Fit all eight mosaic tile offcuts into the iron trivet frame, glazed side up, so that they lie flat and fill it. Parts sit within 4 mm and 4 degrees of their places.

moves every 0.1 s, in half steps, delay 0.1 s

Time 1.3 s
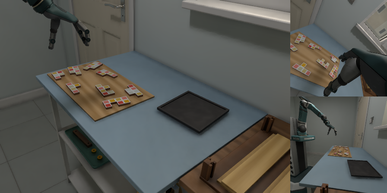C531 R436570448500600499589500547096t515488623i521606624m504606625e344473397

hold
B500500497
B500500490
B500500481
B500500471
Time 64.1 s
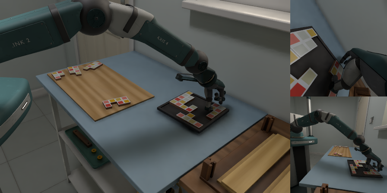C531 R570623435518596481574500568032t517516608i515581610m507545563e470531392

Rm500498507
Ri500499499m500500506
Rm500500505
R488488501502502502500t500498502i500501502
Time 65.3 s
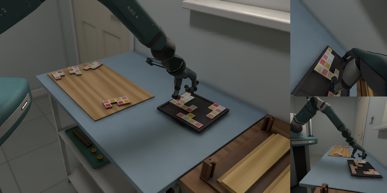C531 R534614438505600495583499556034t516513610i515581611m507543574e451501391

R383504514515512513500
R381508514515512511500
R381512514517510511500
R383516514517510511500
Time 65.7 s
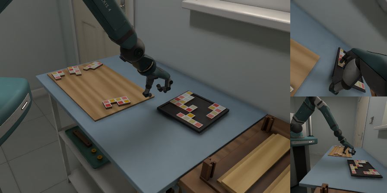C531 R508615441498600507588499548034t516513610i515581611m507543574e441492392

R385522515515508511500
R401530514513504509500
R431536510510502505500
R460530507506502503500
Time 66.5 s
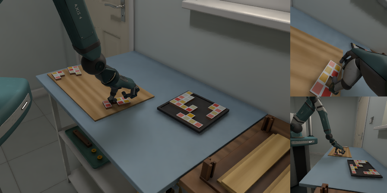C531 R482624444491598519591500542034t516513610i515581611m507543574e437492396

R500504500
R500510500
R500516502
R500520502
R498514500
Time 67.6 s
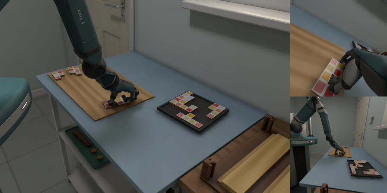C531 R482628444491598519591500543032t515514609i516580610m507543574e439494398

hold
R500500498t500499500i500501500
Rt500501500i500499500m500500499
Rt500504500i500496499m500500497
R500500498504506502500t500505500i500495499
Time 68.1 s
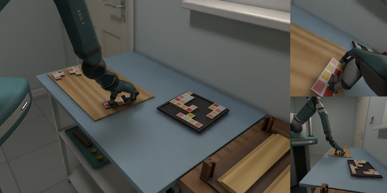C531 R482628444491598519591500542029t516516608i516578609m507543573e439494398

R500500496512516505500m500500497
R499502492521526506500t500504499m500500497
R499502490527532508500m500500497
R497502490533534507500m500500497
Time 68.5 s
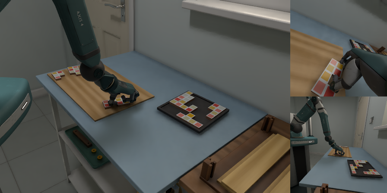C531 R482628443491594531596500529027t515518608i516577608m507543569e441495398

R497502492537534505500t501503499i501497498m500500497
R497504492535530505500t501504498i501495498
R497504492530524504500t501504499m500501499
R498504494522516500500
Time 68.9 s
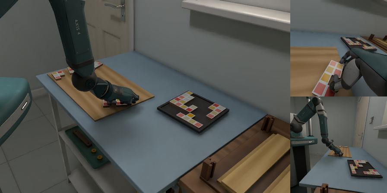C531 R481627443496585553600500508027t516518607i516576608m507543566e443498400

R500504496512508499500
Rt500506499i500494499
Rm500500499
Rt500507498m500501498
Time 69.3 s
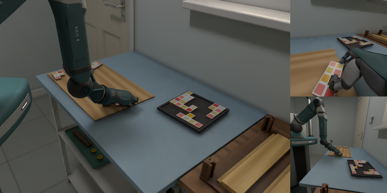C531 R481627443500579562600500500028t516518607i516576608m507545565e445500401

Rt500503499i500497499m500500499
Rt501500500i501500500m500500501
Rt500498500i500502500
Rt499495503i499504504
R500492500
R500476500
R500474500492494499500m500500501
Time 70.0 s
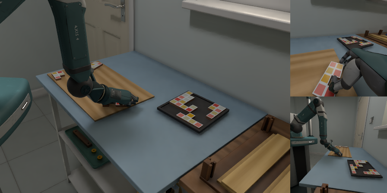C531 R481625443500579562600500500034t516513610i516580611m507544566e443498400

R500484502476484498500m500499504
R500490506462470497500t499500500i500500499m500500505
R499494508453456492500m500500506
R497496508449446488500
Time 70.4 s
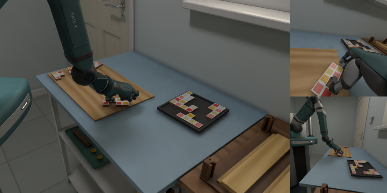C531 R481623443492592539598499522034t515513610i516580611m507544571e438492396

R497496508451440484500m500500503
R497496508456436478500
R495496506460434473500
R493498507464434471500
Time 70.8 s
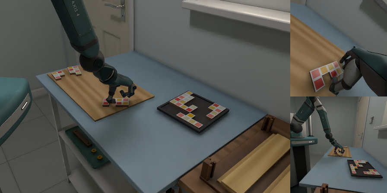C531 R480623443499600502576499565034t515513610i516580611m507544574e435490396

R493500507469434466500
R493502507473434460500
R490502505476436454500
R490504503482442449500
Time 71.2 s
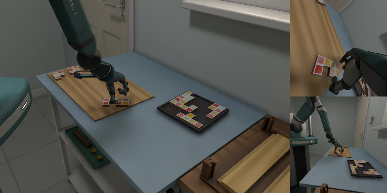C531 R480623443533594488535499594034t515513610i516580611m507544574e433490398

R490504503485446445500
R490506503490456449500
R492506501494468456500
R496510500497480468500
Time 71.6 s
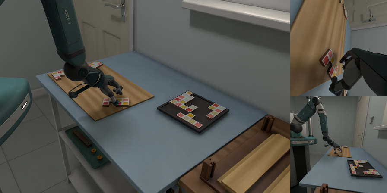C531 R479623444567574499502500600034t515513610i516580611m507544574e435495403

R498518500
R500520500
R500518500
R500512500500500500500
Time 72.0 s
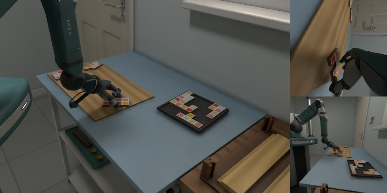C531 R480626444572570501498500600034t515513610i516580611m507544574e438499407

hold
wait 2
R498500498t501504497i501495497
R498502498
Rt501504497
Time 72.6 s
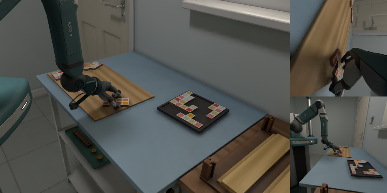C531 R479627444572570501498500600031t515515608i516578609m507544574e438500407

Rt500499500i500501500
Rt500502500i500499500m500500499
R500500500500502502500t500504500i500496499m500500497
R502500500501508514500t500505500i500494499
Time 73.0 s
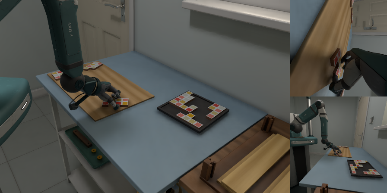C531 R479627444572570501498500600030t516516607i516578608m507544574e438500407

R502500500502516526500t501506499i501494498m500500497
R500498498503524536500t501507498i501493498m500500497
R500498496505530542500m500500497
R502498498507536540500m500500497
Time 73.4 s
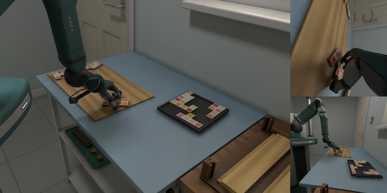C531 R479628444555583493512500599028t516517607i516576608m507544569e436495403

R500500498509538537500m500500497
R500498498511534531500
R500498498508528523500m500500497
R500500500505516514500
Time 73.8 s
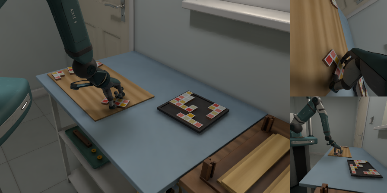C531 R478628443529595488538500592028t516518607i516576608m507544566e436493401

hold
Rm500501498
hold
Rt500505499i501495499
R498500500500498498500t500502500i500498500m500499501
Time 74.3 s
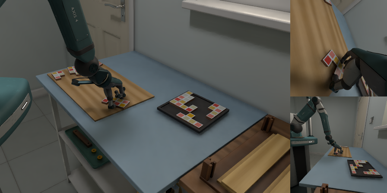C531 R478628443525596488542500591028t516518607i516576608m507545563e436493401

R498498502500496498500t500499500i500501500
Rt500497501i500502501
Ri500502501
R500500500
hold
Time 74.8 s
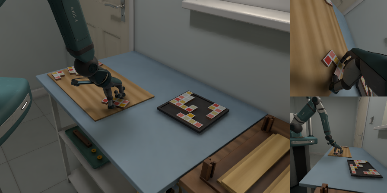C531 R478628443526596489541500591032t516515608i516579609m507544564e435493401

Rt500504499i500495499m499500510
R498502500
R498504500500498500500t500504499
Rt500501500i500499500
R500500500t501505500i501496499m500500498
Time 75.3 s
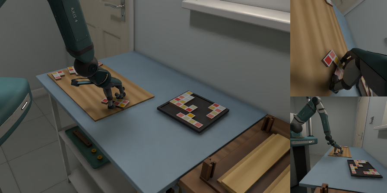C531 R477628443526596489540500592029t516516607i516577608m506544574e436494401

R500496500t501509499i501492498m501500497
R502488498500500500500t501510499i501491498
R516472497500504500500t501512497i502488496m500500497
R538460495500508500500m500500497
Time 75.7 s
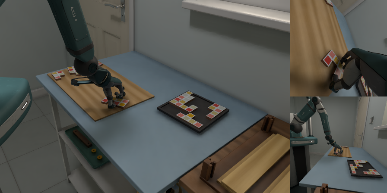C531 R477627443526596488540500592028t516518608i516576608m506544571e435493401

R565462491500512500500m500500497
R591468487500516500500m500500497
R603478484500518500500m500500497
R605484481500518500500
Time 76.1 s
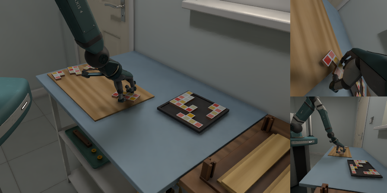C531 R494619441524596486550500587027t516518607i516576608m506544567e438491394

R607490481500518500500m500500497
R607494481502518500500
R607496481502516500500
R607500481500514500500m500501498
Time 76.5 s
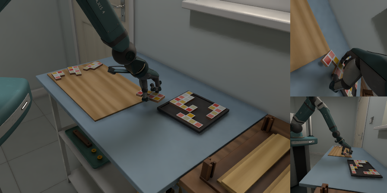C531 R514618439522596484560500580027t516518607i516576608m506544564e444495393

R607504481500514500500
R607506481502512498500
R605510481502512498500
R599516484502512500500
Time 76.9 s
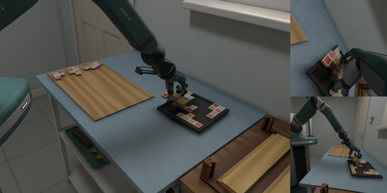C531 R540619435519596482569500573028t516518607i516576608m506545562e458508391

R577522488500508500500
R553524490500504498500
R526514494
hold
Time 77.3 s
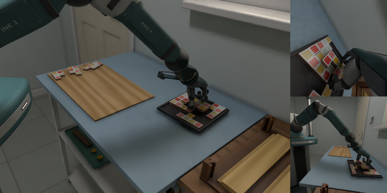C531 R555623432517597481573501569028t516518607i516576608m506545562e464517391

R500500500
hold
hold
R500502500502502500500
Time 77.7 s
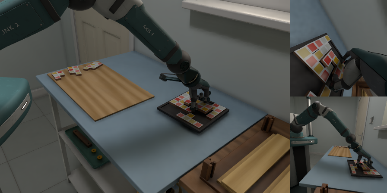C531 R555623432518596481572500569028t516518607i516576608m506545562e464517391

R502504500
R502506500
R500506500
R498508500
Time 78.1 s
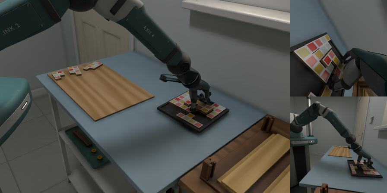C531 R556625432518597481573500568028t516518607i516576608m506545562e465518391

R500510500
R500510500
R500508500
R498504498
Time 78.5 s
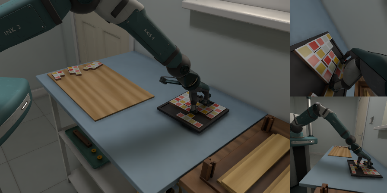C531 R556627432518597481573499568028t516518607i516576608m506545562e465520391

hold
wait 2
R500504500500498500500t500506499i500494499
Rt499500500i500499500
Rt500498500i500502500
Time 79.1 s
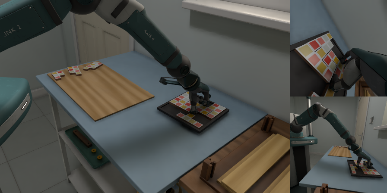C531 R556627432518597481573500569028t516518607i516576608m506545562e465520391

R498502502t500497501i500503500
R498498502
R498494502
R498484502t500499501
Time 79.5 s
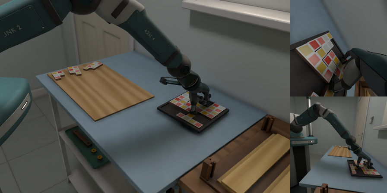C531 R556627432518597481573500569032t516516608i516579608m506545562e465520391

R500474500
R500480500m500499505
R500492500500500500500t500500499m500499506
Ri500499500m500500506
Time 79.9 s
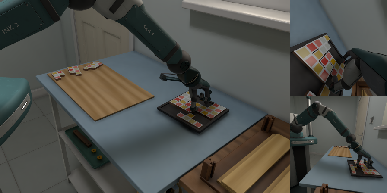C531 R556623432518597481573500569033t516515609i516580608m506545563e464517391

Rm500500506
R496496502t499497504i499504508m500500506
R481476516502498502500t500492513i499515517
R461458533t499484516i500512515
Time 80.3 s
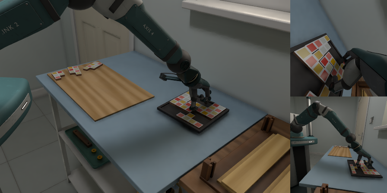C531 R555622433518597481573500569035t516513610i515582614m506544573e463515391

R436454555504496504500t498487511
R418464573506494505500t502492504i501503501
R410474580507492507500t501498501i500503500
R406480582507492507500t502498500
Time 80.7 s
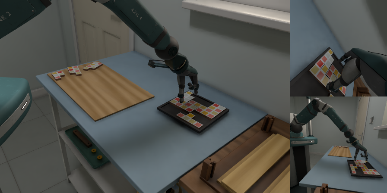C531 R542614443516598485570499571054t515499624i516593625m506544574e456507394

R405484584507492507500t499499500
R403486586507490507500
R405490584505490508500
R403494584505490510500t499500500
